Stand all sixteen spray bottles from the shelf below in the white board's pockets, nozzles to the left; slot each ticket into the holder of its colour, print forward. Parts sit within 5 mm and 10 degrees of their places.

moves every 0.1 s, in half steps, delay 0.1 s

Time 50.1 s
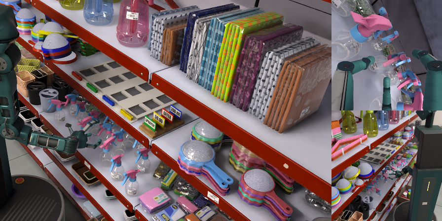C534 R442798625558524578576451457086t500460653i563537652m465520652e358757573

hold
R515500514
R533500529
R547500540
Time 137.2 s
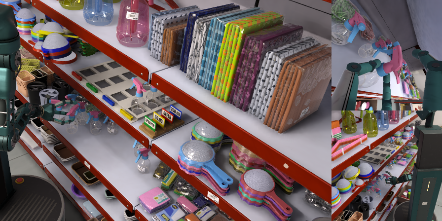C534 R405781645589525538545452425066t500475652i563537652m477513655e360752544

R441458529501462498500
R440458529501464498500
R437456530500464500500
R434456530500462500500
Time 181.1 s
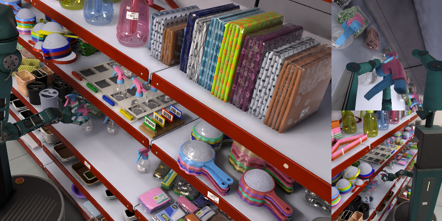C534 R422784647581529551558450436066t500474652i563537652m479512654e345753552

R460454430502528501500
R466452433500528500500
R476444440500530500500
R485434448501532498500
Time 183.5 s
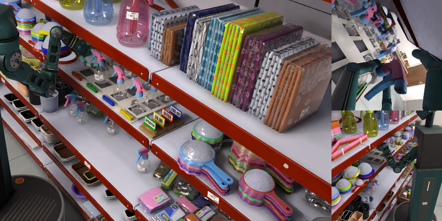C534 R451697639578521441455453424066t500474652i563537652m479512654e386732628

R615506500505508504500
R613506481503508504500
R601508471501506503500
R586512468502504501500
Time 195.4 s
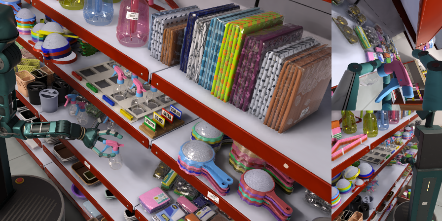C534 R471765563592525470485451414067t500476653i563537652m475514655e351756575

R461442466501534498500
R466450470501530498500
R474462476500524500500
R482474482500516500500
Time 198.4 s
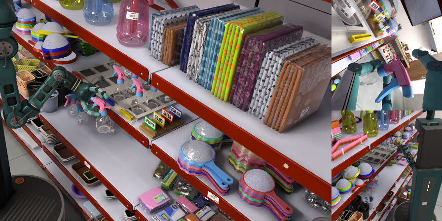C534 R457717577570524433449451429067t500476653i563537652m475514655e371741580

R472432591498524499500
R475436594498524499500
R481444600499522497500
R489454606499520497500
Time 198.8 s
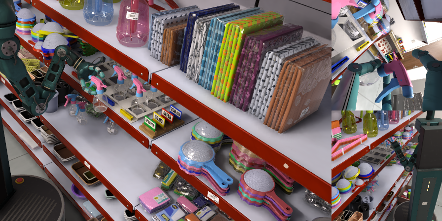C534 R450703596558523422437451439067t500476653i563537652m475514655e383734603

R495468611498518499500
R499482613500518500500
R503494614502516501500
R503500613504514502500
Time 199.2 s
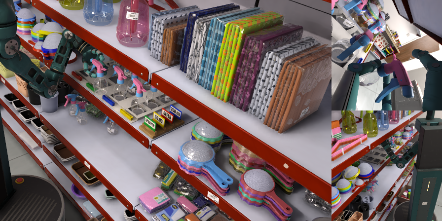C534 R449698619546522414429452449067t500476653i563537652m475514655e387722621

R503506604504512502500
R501510589502510501500
R501514567502508501500
R500516547
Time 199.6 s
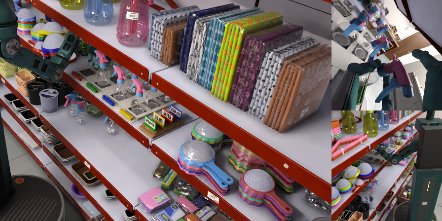C534 R449699639538523411425452455067t500476653i563537652m475514655e389711633

R501512525
R501506507500500500500
hold
hold
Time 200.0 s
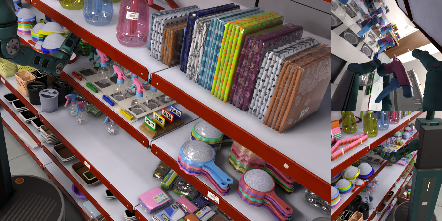C534 R449701644537524410424452456067t500476653i563537652m475514655e390709635

hold
hold
R499510502499498502500
R496518503500496504500
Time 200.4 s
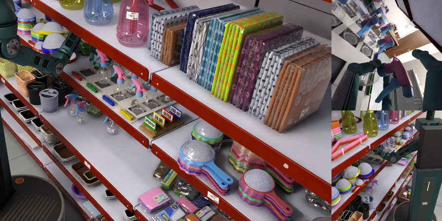C534 R449702644537524410424452456067t500476653i563537652m475514655e389710634

R496524503
R499522502
R500520500
R501514498
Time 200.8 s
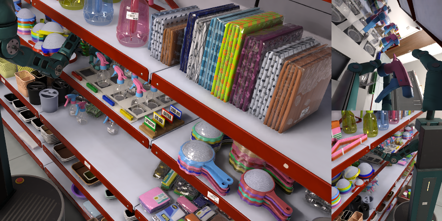C534 R449706644538525411426451455067t500476653i563537652m475514655e389711633

R503508495
R503504493
R503502495
hold
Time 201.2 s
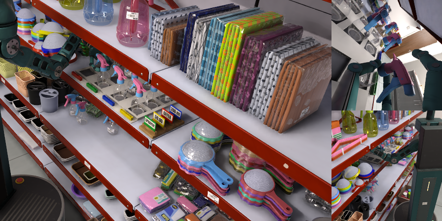C534 R449707643538525411426451455067t500476653i563537652m475514655e389712632

hold
Rt500494499m495503500
Rt500496498
Rt500496498
Rt500493500m495503500
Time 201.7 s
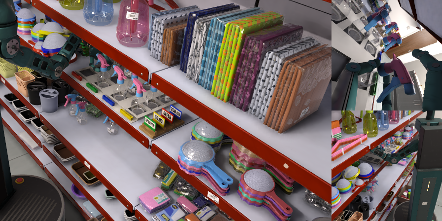C534 R449707643538525411426451455072t500473651i563537652m472516654e389712632

Rt500490501m496502499
Rt500489501
Rt500492501m497502499
Rm497502499
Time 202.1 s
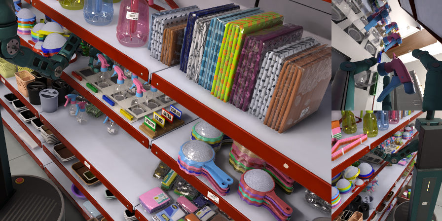C534 R449707643538525411426451455082t500462652i563537652m468519654e389712632

hold
hold
hold
R489496510500490500500
R475494519501480498500
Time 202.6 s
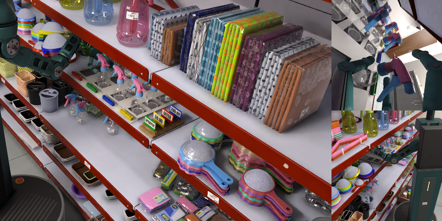C534 R449707643538525411426451454086t500459652i563537652m465520653e388713632

R454502522504472497500
R439516515503466499500
R431530496500462500500
R430538471500460500500
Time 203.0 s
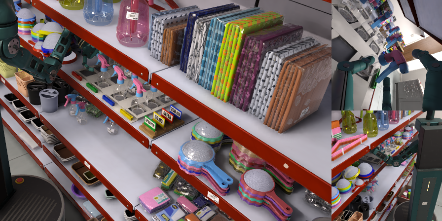C534 R440709647557526422437452438086t500459652i563537652m465520653e377722626

R431536445501460503500
R432528425503462504500
R433522412503462504500
R435522409503462504500
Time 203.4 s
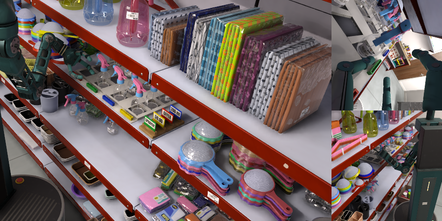C534 R426716636577528442459452422086t500459652i563537652m465520653e365737603

R450538416501462503500
R466558428498464504500
R486582447498464504500
R501598465497462505500
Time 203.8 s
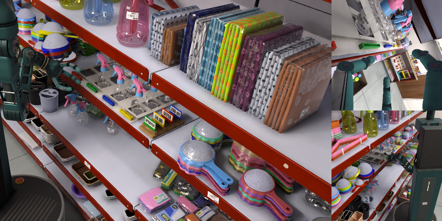C534 R417725621589530466483452414087t500459652i563537652m465520653e361742570

R513606477497462505500
R517608484499462506500
R512610488499460506500
R508614493499460506500
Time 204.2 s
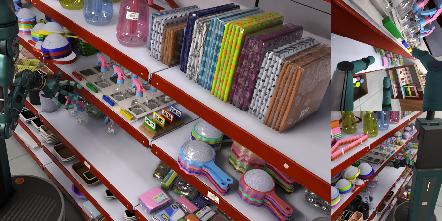C534 R420747617594533491509451413087t500459652i563537652m465520653e354736542

R507612503500462504500
R510604520502464501500
R520586541504468497500
R531570555502472496500
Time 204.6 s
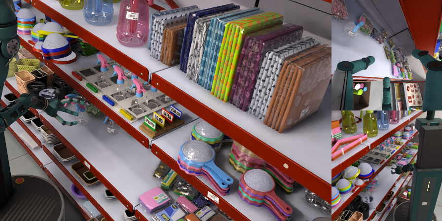C534 R421769619593535515532451419087t500459652i563537652m465520653e341733541

R539556566502474496500
R542550569502474496500
R543548567502474496500
R544548566502472496500
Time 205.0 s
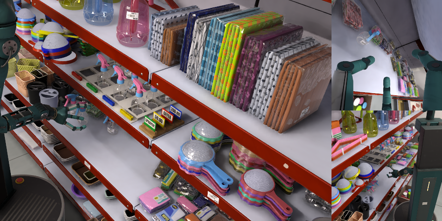C534 R429781633589531532544451425087t500459652i563537652m465520653e344738555

R545550564502472496500
R546550562504470495500
R542546556504470495500
R539540548506474496500
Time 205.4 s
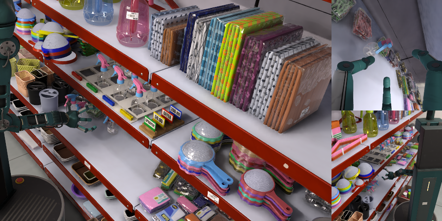C534 R439792646582528550556451434087t500459652i563537652m465520653e355742569

R531534537505478498500
R523526526504484497500
R513514515
R504504506500496500500
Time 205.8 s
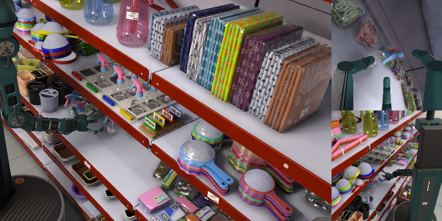C534 R445798653575524561564451440087t500459652i563537652m465520653e365742576

hold
hold
R517500510500498500500
R537500524500496500500
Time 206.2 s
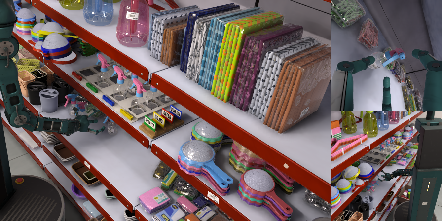C534 R445798654575524562565451441087t500459652i563537652m465520653e367742577

R552498536500496500500
R553500541
R550500540
R542500533
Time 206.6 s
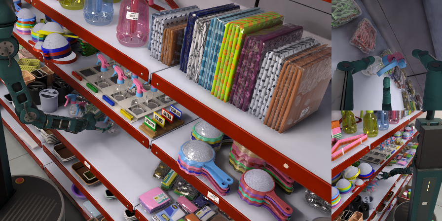C534 R455798661573524564566451442087t500459652i563537652m465520653e379739585

R531500524
R523500518
R511500510
hold
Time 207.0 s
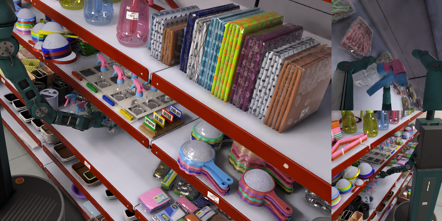C534 R461798666573524564566451442087t500459652i563537652m465520653e386737590

hold
hold
Rt500507501m503498501
hold
Rt500507500m503498501
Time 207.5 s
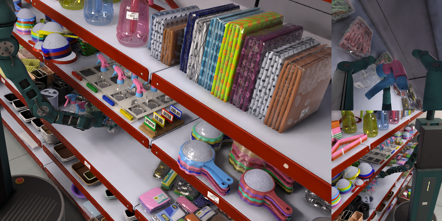C534 R461798666573524564566451443084t500462653i563537652m466520653e386737590

Rt500509499m504497500
Rt500509499m505497500
Rm505497500
Rm505497500
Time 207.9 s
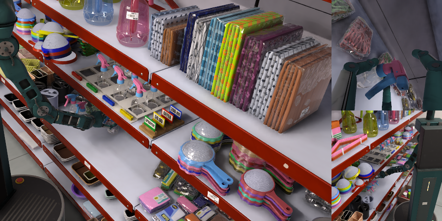C534 R461798666573524564566451443073t500473652i563537652m471517654e386737590

Rm505497500
Rm505497499
Rm506497499
Rm506497499
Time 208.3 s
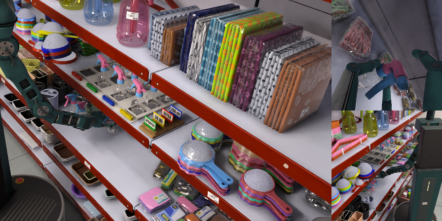C534 R461798666573524564566451443068t500474652i563537652m476514654e386737590

hold
R499498497
R487492489500504500500t500502500
R472482480499508502500t500503500
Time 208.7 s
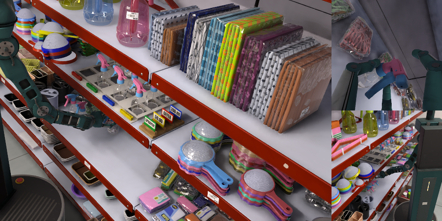C534 R461798666573524564566451442067t500473653i563537652m478513654e384738589

R448468466497516501500t500505499
R431454454497522501500
R420452444497524501500
R420452439499524502500
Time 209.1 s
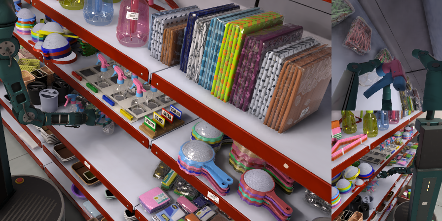C534 R450791658580526554559451436067t500475653i563537652m477513654e363742575

R419456437499524502500
R422458436499524502500
R427460434499522502500
R432460434501518503500
